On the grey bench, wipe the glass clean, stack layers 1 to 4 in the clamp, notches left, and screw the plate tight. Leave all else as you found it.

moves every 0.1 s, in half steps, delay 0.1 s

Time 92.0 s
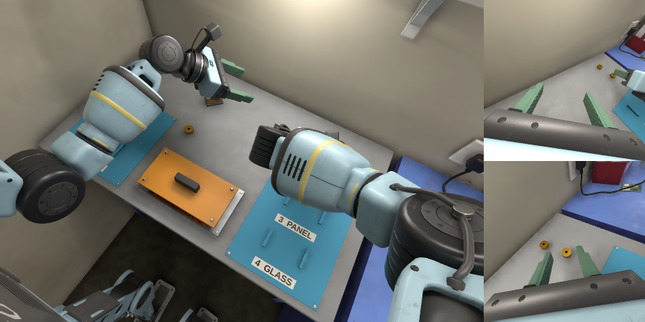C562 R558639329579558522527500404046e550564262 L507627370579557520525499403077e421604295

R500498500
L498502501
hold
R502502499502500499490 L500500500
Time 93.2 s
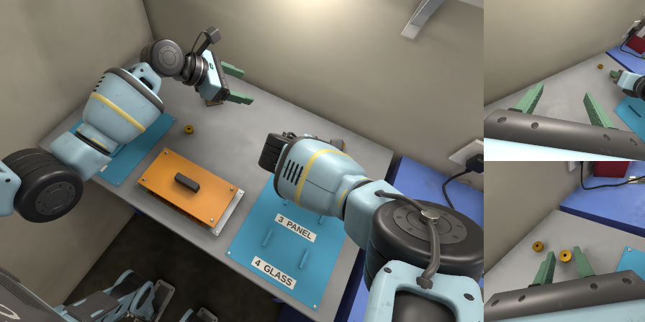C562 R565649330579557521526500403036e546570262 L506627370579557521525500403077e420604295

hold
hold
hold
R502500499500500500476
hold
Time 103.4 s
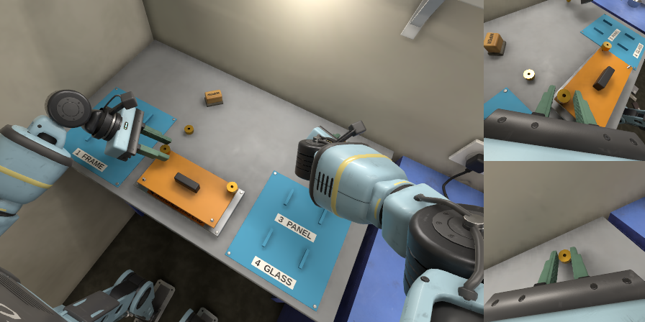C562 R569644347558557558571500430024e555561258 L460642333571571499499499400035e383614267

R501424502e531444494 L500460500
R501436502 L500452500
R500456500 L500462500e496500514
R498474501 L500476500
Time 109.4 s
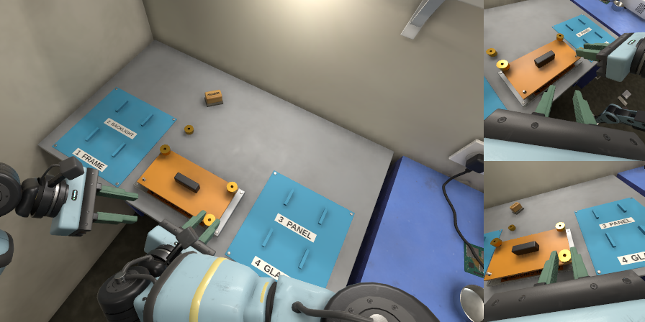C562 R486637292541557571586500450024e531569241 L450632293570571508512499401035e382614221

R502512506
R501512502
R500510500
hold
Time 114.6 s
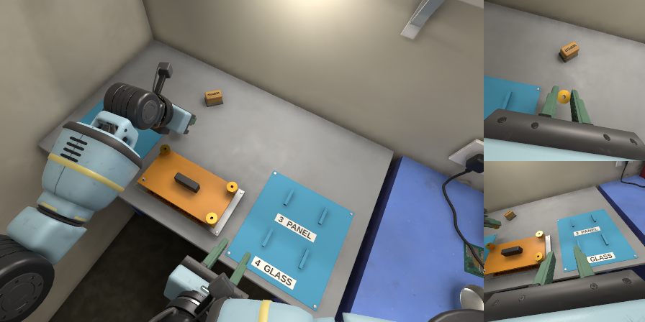C562 R499625274541557571587500450036e548562235 L469634355529582550581507442023e422598258

L491456482520552537500
L489480479523566547500
L488496475524572549500e443518508
L488498475527574550500e437516510
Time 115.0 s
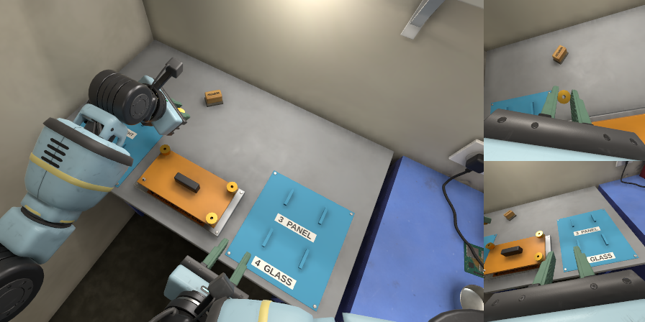C562 R499625274541557571587500450036e548562235 L467630351525582551544537418023e414601259

L487498473525574550500e439510514
L489498472523574551500
L488498475521574552500
L488498475521574552500
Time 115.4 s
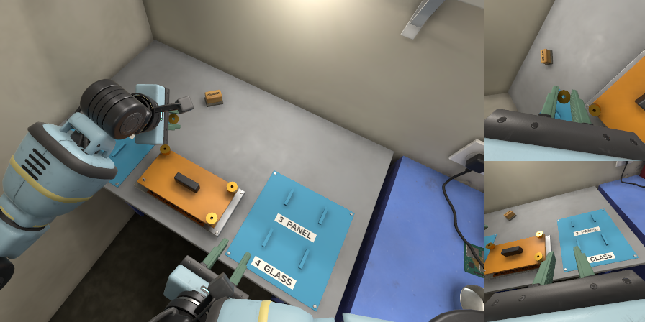C562 R499625274541557571587500450036e548562235 L464630345522583552479556420023e401603262

L488498475521574552500
L489498472521574552500e443488530
L489498472518574551500
L488498475518574551500
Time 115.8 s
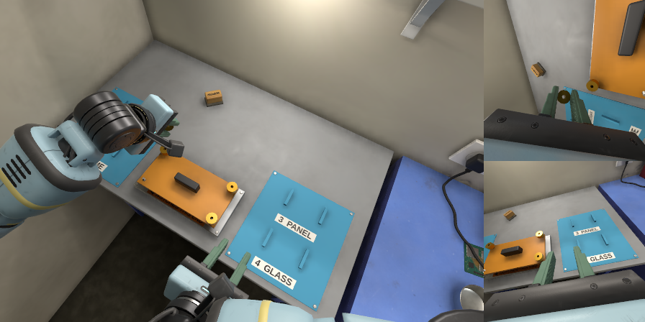C562 R499625274541557571587500450036e548562235 L462629339519583553422546457023e389600268

L488496475519574553500
L489496474517574553500
L489498474516574554500
L488498475516574554500e465466536
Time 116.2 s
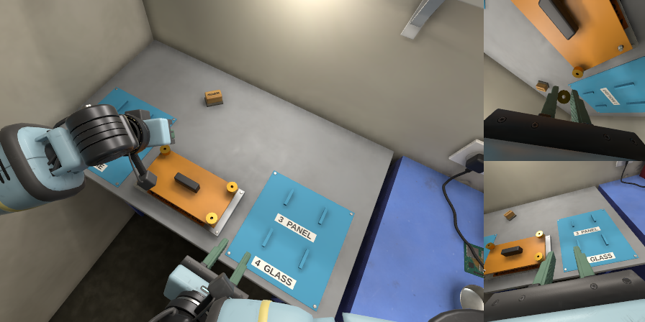C562 R499625274541557571587500450036e548562235 L459629334516583554401511512023e381595275

L487498473516574554500e467462535
L487498473515574552500
L489498472513574553500
L488498475512574556500
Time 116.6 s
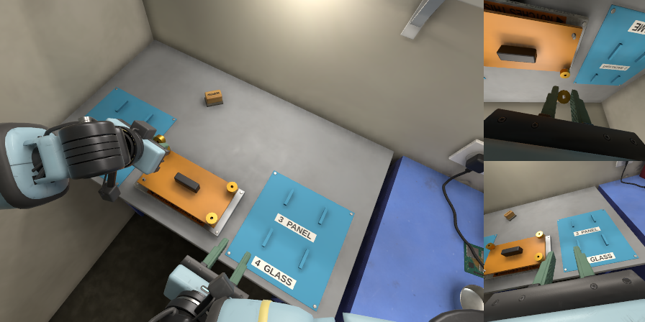C562 R499625274541557571587500450036e548562235 L456628328513583554426471561023e375587281

L488496475512574556500
L489498474511574554500
L487500473512574556500
L487498473512574556500
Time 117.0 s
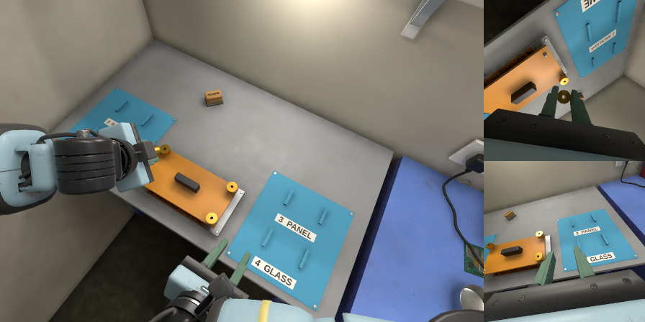C562 R499625274541557571587500450036e548562235 L453628322509583555486446583023e372580287

L487498473509574555500e496460528
L489496474507574555500
L488496475507574555500
L487498473507574555500
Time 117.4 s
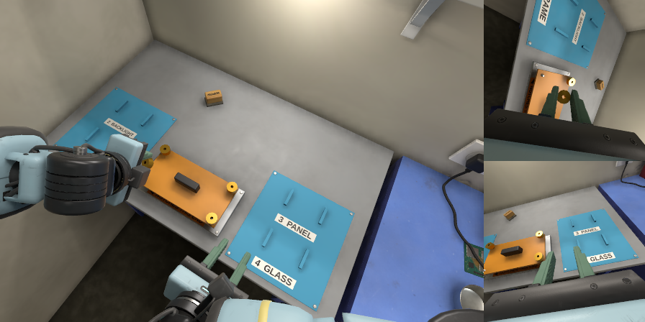C562 R499625274541557571587500450036e548562235 L450627316506583556560452564023e372572292

L487498473506574558500
L489500472506574558500
L489504474506572556500
L490514476503568550500
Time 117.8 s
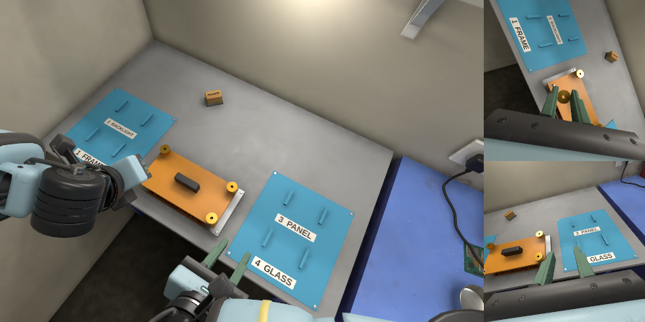C562 R499625274541557571587500450036e548562235 L448628310502582557597485519023e374565296

L491536482502550538500
L494552490501530523500e515504500
L498544494500514511500
L502524499
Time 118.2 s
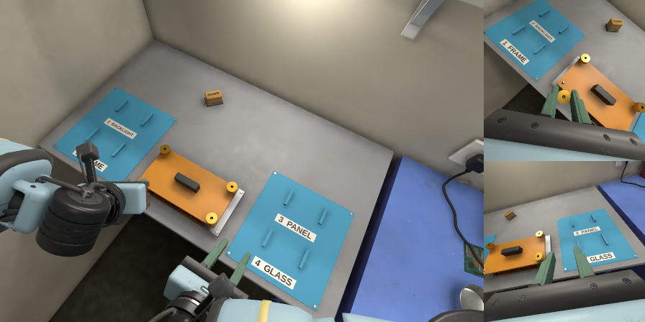C562 R499625274541557571587500450036e548562235 L447636308501582557600500499023e377565297

L499514498
L500506500
hold
L500500500
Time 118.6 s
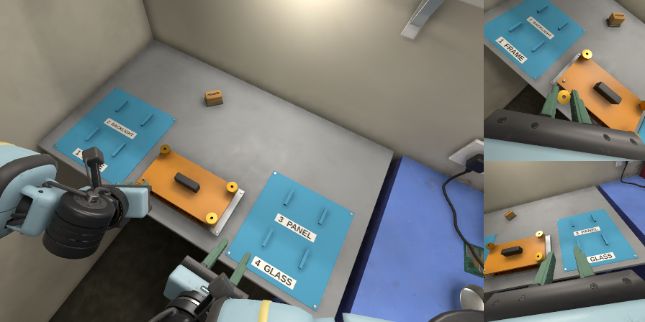C562 R499625274541557571587500450036e548562235 L447638308501582557600500499023e377566296

hold
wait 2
L498502516
L498506533
L498508542
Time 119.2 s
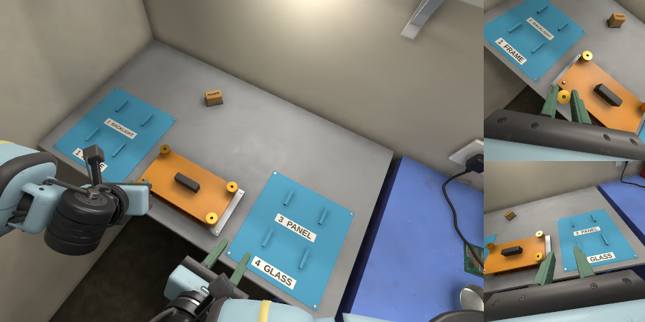C562 R499625274541557571587500450036e548562235 L446638312501582557600500499023e376566296

L499510539
L500512526
L501512513
L502514504
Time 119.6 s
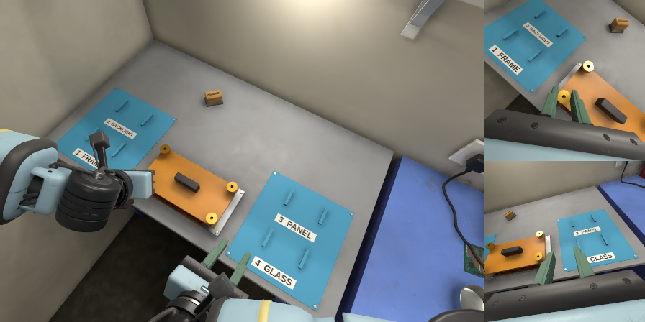C562 R499625274541557571587500450036e548562235 L446641318501582557600500499023e376565296

L500512500
L500508500
hold
hold
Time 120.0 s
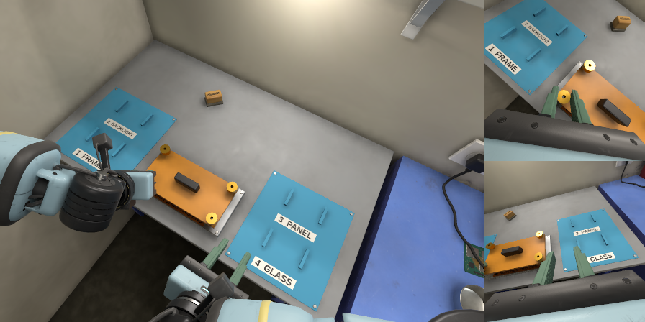C562 R499625274541557571587500450036e548562235 L446642318501582557600500499023e376566296

L500502500500500500513
hold
L500502500
hold
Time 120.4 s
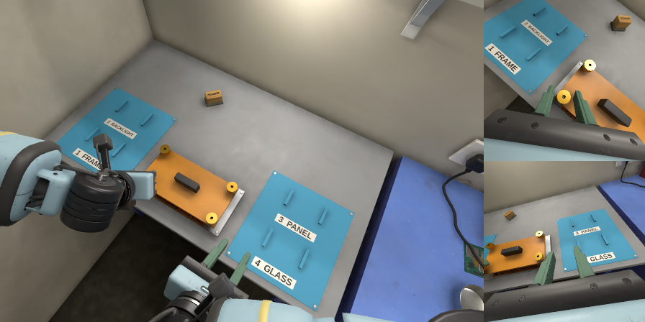C562 R499625274541557571587500450036e548562235 L446643318501582558600500499036e376566296

L500498500
L500484500
L500468500499496498500
L497454503498484490500
L497450508493466477500
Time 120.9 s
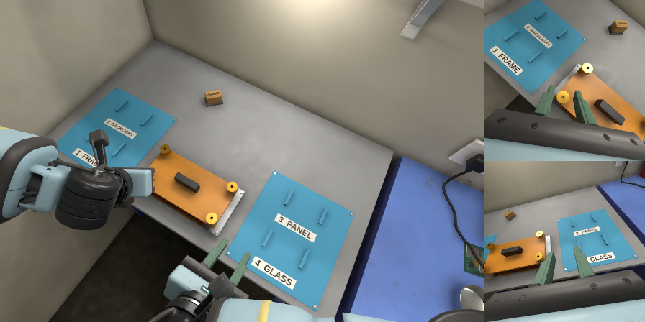C562 R499625274541557571587500450036e548562235 L446637318501582557600497504036e375564297

L495466515489442461500
L495488519486420450500e480516489
L493502520487410447500
L494504522487408447500
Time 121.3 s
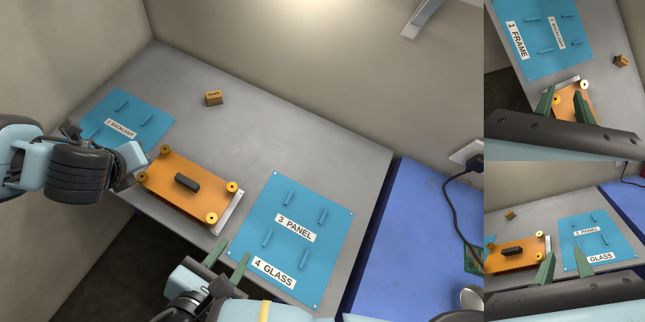C562 R499625274541557571587500450036e548562235 L445632322500587549571465561036e370567295

L493506520486406450500
L494504522484404450500
L497504519485404452500e498526484
L497504519486402456500e503524486
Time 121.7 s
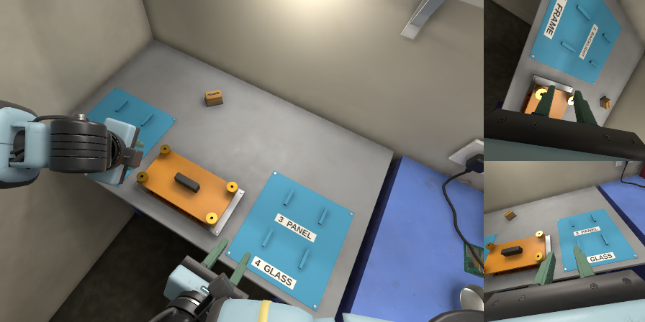C562 R499625274541557571587500450036e548562235 L444633326501591541508459591036e368573290

L500502517487400458500
L502504516486400460500
L503504514486400465500
R501500502498498501503 L505504513486398467500
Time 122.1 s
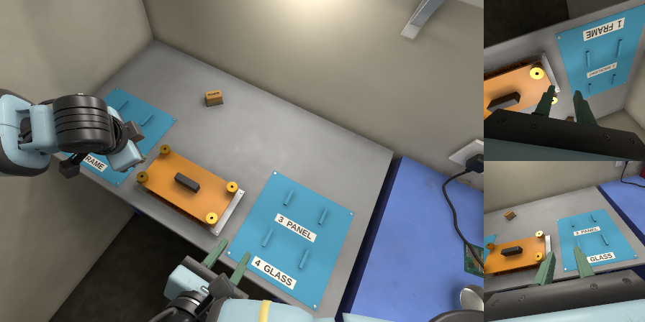C562 R499625274541557571587500450036e548562235 L444634330500595531427479565036e371580287

R502504504488494498500 L509504511486398467500e526526485
R505508507472486496500 L511502511485396469500e529524486
R505516513453472495500 L513502510487396473500e538526487
R503522518436460496500 L516504507487396477500e542526485
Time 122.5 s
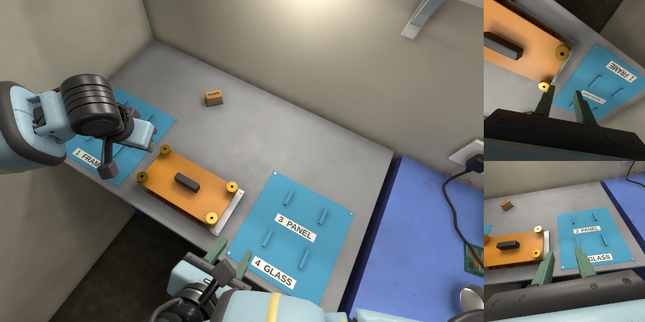C562 R500627275535569563592488462039e551556236 L446635332500597523400499504036e378586284

R493522526428450497500 L517502506487394479500e545522484
R480518532430446503500 L517502506486396482500
R468516537438446508500 L517504504487404484500
R459516538447450513500 L518504501488412487500
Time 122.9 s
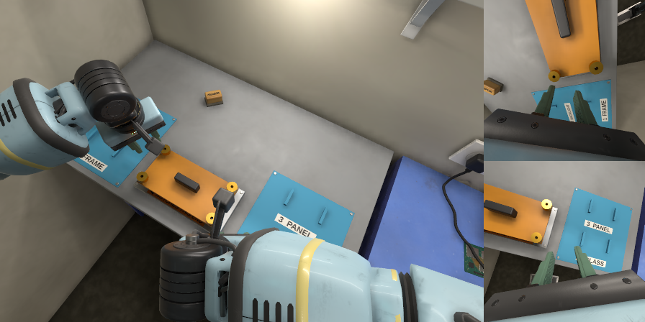C562 R497631282518593531597478508039e551543239 L450635333500599513426509434036e389590280

R453512539452452515500 L518502501490412491500
R451508539459454517500 L520502502488404492500
R457508533467462515500 L521502504488400492500e551500492
R473506519481476512500 L519502503490404496500e545496495
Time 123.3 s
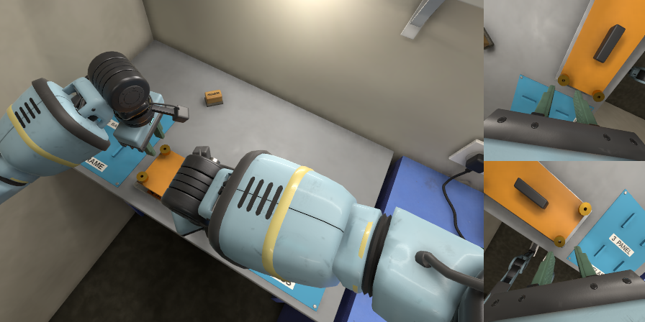C562 R487634290503600505590496542039e541544245 L454636333500600505487505401036e399592278

R489502509491488506500 L516500502490424497500
R497500503496494502500 L511502500496454500500
L505500502498476501500
L503500501500490500500
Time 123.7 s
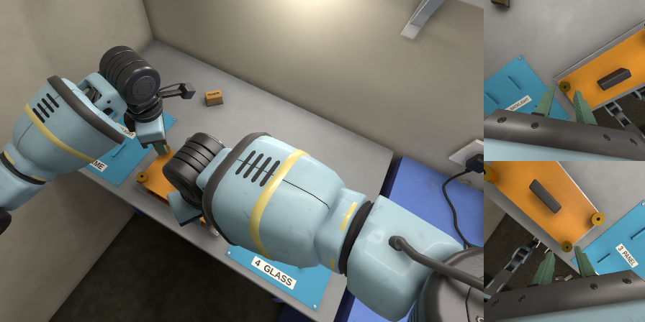C562 R485634292500600500588500548039e539546246 L457636333500600500528500404036e406591277

L501500502500496500500
hold
hold
hold
R503512501500492500495 L500508500500492500497
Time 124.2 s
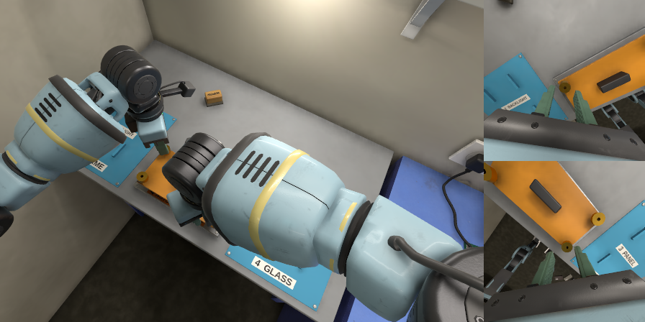C562 R485634292500600500588500548039e539546245 L457636333500600500529500404036e406591277

R505524502500486500500 L501518497500484500500
R505532502500484500500 L501528497500484500500
R505532502500484500500 L502528499500486500500
R504528500 L500524500
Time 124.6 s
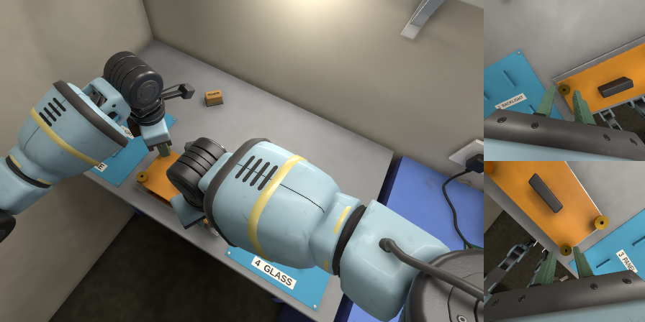C562 R486639292500600500583500556034e538550245 L457641333500600500538500408033e407592275

R502520499500498500476 L500518500500498500477
hold
R500504500
hold
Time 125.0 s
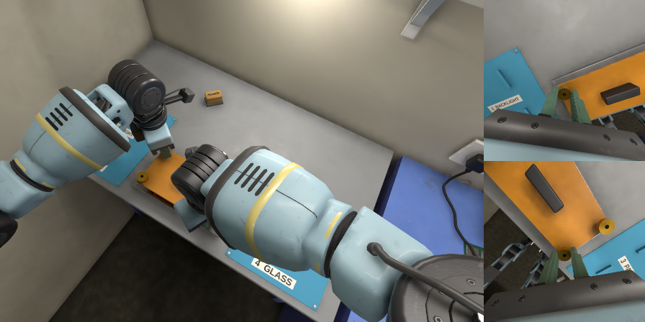C562 R487642292500600500581500558023e537551245 L457643333500600500540500408023e407592275

R500504500500508500500e499496503 L500504500500508500500
R500504500500548500500e499498503 L500504500500546500500
R500504500500590500500 L502504499500590500500
R500504500499612498500 L502504499500612500500
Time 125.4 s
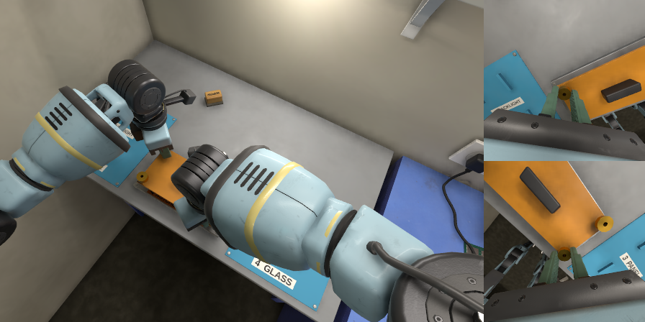C562 R487642292500600500593500538023e538551245 L457643333500600500518500402023e405591277

R500504500499616498500e499508498 L502504499502616499500e474486521
R500504500499616498500 L502504499502618499500
R500504500499616498500 L502504499502618499500
R500504500499616498500e501508497 L502504499503616501500
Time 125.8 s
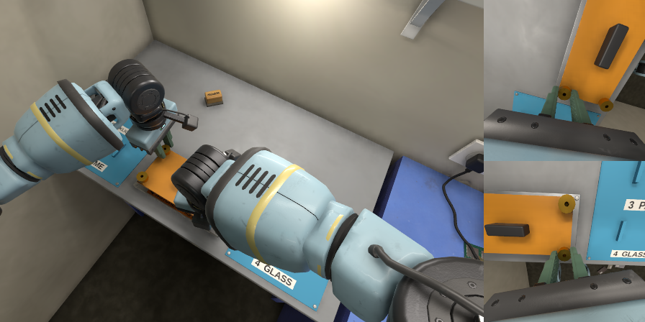C562 R487642292500600500590500456023e538553244 L457643333500600500438500421023e401588281

R500504500499616498500 L502504499503618501500
R500504500499616498500 L502504499500618500500
R500504500499616498500e501510497 L504504498500616500500
R500504500500620500500 L504504498500618500500
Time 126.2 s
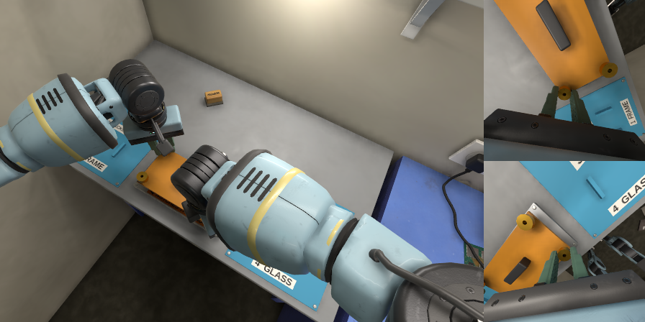C562 R487642292500600501515500401023e539554244 L457643333500600500400500505023e398584285

R500504500499620498500e500510496 L504504498500620500500
R500504500497622499500 L504504498502624499500
R501504502497622499500 L504504498502624499500
R501504502500622500500e500512496 L504504498503622501500e492478516
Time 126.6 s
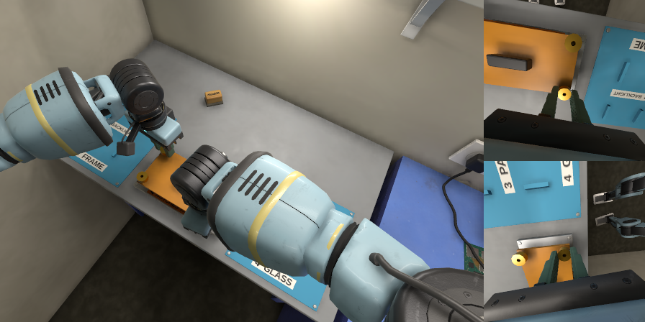C562 R487642292500600500442500419023e539557243 L457643333500600500433500574023e396581288

R501504502500622500500 L503504497501622502500
R501504502499622498500 L503504497500622500500
R501504502499624498500e500514496 L503504497500624500500
R501504502499624498500 L503504497500624500500
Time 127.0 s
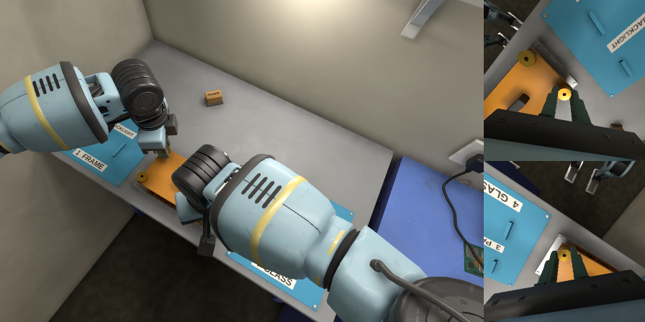C562 R487642292500600500400500506023e539560241 L457643334500600500526500596023e394576291

R503504501499622498500 L503504497502624499500
R503504501501622497500e501516493 L503504497502624499500
R503504501499622498500 L503504497502622499500
R503504501499622498500 L503504497500622500500
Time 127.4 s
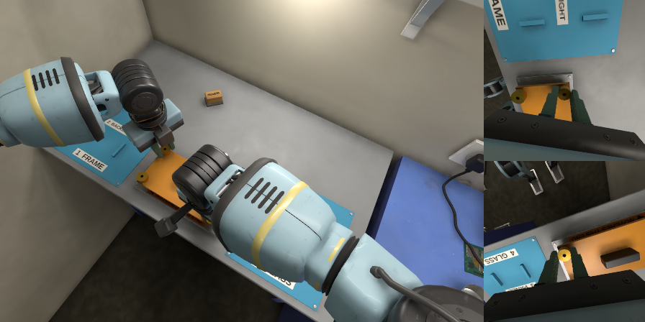C562 R486642292499600500442500582023e540563240 L457643334500600500592500540023e393573293

R503504501498624496500e497518493 L503504497500624500500
R503504501498596496500 L503504497500596500500
R503504501499548498500 L503504497500548500500
hold
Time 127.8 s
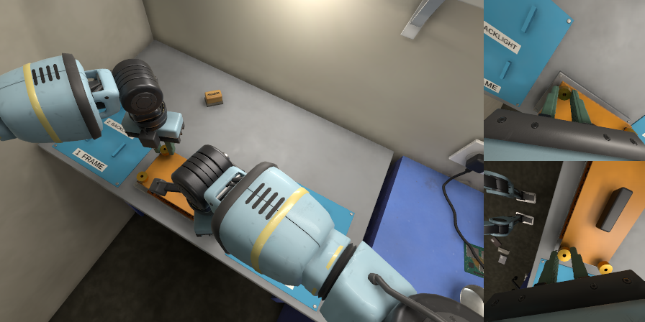C562 R486642292500600500504500600023e539566239 L457643334500600500597500476023e393571294

L503504497500504500500
hold
hold
R503504501500502500510 L503504497500502500510
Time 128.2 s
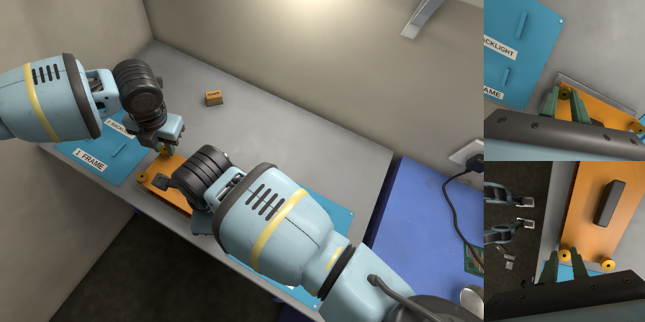C562 R486642292500600500505500600023e539566238 L457643334500600500597500475023e393571294

R503504501500502500509 L503504497500500500509
L502502499500500500500
R500500500
R499500498500472500500 L500500500500474500500
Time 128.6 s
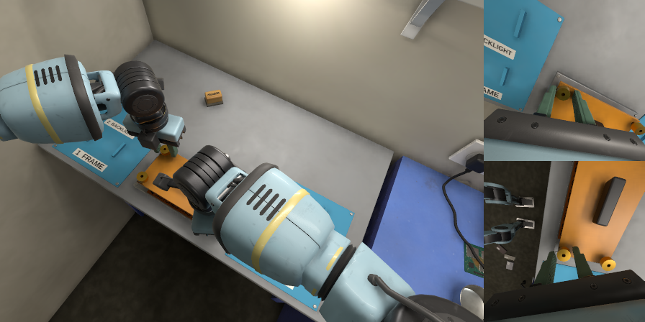C562 R487643292500600500505500600032e539566238 L457644333500600500597500474032e393571294

R499500498500426500500 L500502500497426499500
R500500500501392502500e499480509 L500502500497392499500e502508495
R498500501499380503500 L500500500498380501500
R498500501499378503500 L500500500500378500500
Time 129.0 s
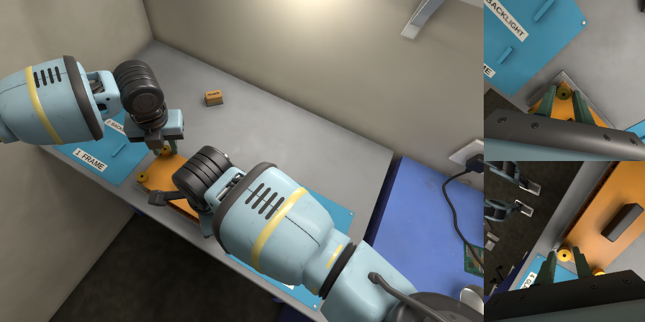C562 R487643292500600500449500586032e539563240 L457644333500600500595500532032e394573293

R499502498501380502500e499484509 L499504498498380501500
R502500499501380502500 L500500500498380501500
R500500500501380502500 L500500500500380500500
R500502500501380502500e497484508 L499502498500380500500
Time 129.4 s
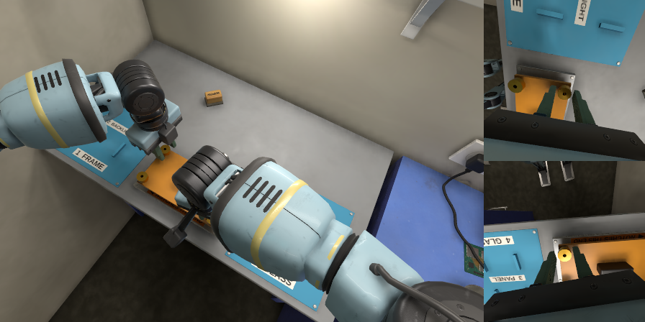C562 R487643292500600500401500514032e539560241 L457644333500600500535500594032e395577291

R498500501501380502500 L500500500497378499500
R500498500500380500500 L500500500497378499500
R500502500500378500500e499488507 L498502501498380501500e504516490
R500502500501378502500 L500500500500380500500
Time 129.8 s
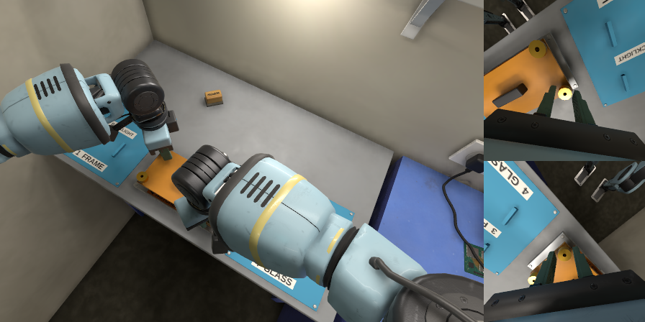C562 R487643292500600500435500424032e539557243 L457644333500600500439500579032e396581288

R500500500501378502500e498486505 L500500500500378500500
R500498500501380502500 L500500500499380498500
R498498501501382502500 L500500500497382499500
R499504498500384500500e496492506 L499504498498384501500
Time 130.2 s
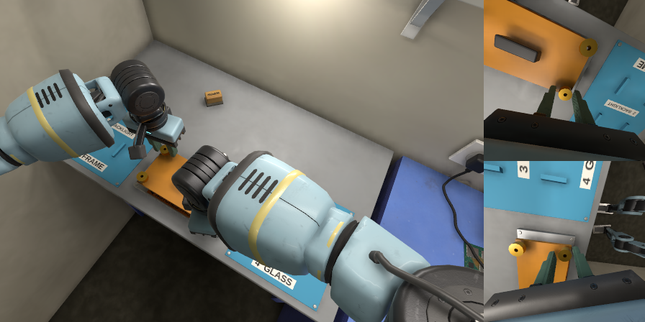C562 R487642292500600500518500402032e539555243 L457644333501600500400501502032e398585284

R500502500500386500500 L500502500498386501500
R500498500501386502500 L501500502500386500500e512514487
R500500500501386502500 L498500501500384500500
R500500500501384502500e497490503 L500500500500384500500
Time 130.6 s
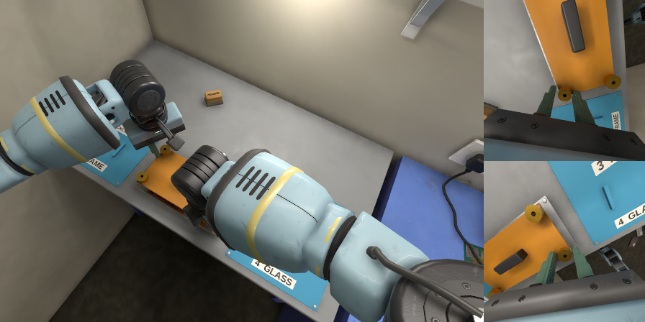C562 R487643292500600500586500449032e538553244 L457644333500600500432500426032e401588281

R500500500501384502500 L500500500497384499500
R501500502501386502500 L500500500497386499500
R500502500500386500500e497492503 L498502501500386500500
R500500500501392502478 L500502500500394500478
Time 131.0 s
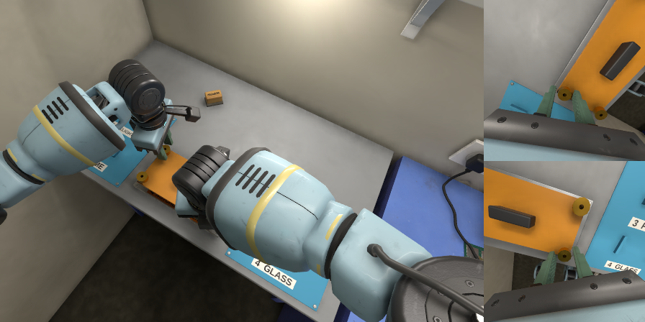C562 R487643292500600500598500521032e537551245 L457644333500600499501499400032e405591276

R500498500501432502500 L500500500500434500500
R499500498500476500500 L500500500500476500500
hold
R502500499500508500500 L500500500500508500500e494496507
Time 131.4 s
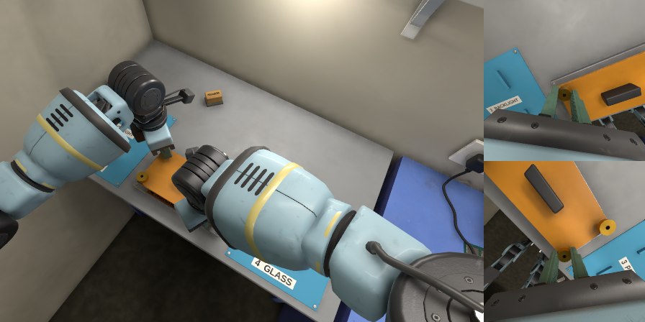C562 R486643292500600500581500558023e537551245 L457644333500600500540500408023e407592275

R502500499500548500500 L500500500501548502500e486492514
R502502499499590498500e500500500 L500500500501590502500
R502502499499610498500 L500500500501610502500
R502500499497614499500 L500500500503614501500
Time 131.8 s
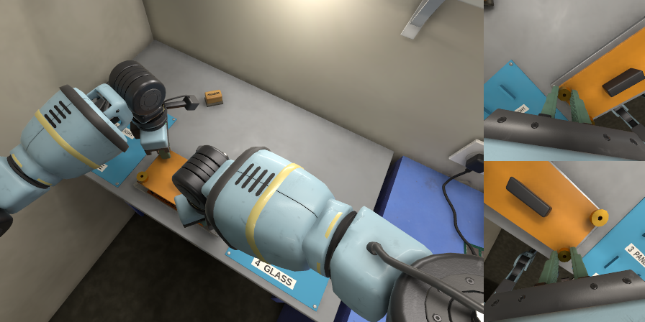C562 R487643292500600501598500518023e538551245 L457644333500600500497500400023e404590278

R499502498497616499500e499506498 L500500500502616499500
R499502498499616498500 L502500499502616499500
R499502498499614498500 L502500499502614499500
R499502498497614499500 L502500499502614499500
